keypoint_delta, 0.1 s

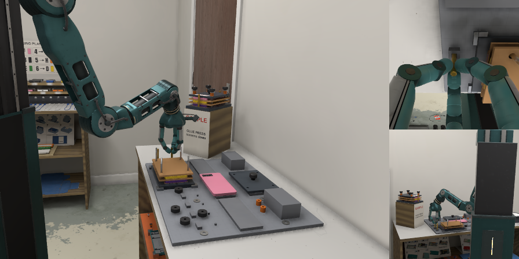R -75 358 1128, 0 100 1, -25 1 -97, 5, tips 0 -11 153, 9 5 153, -9 5 153. Base. Camera 425, 1 24 97, 100 -3 0

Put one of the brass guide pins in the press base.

R500499500499500496501500505t500511494i486492491m514492491 B500500500
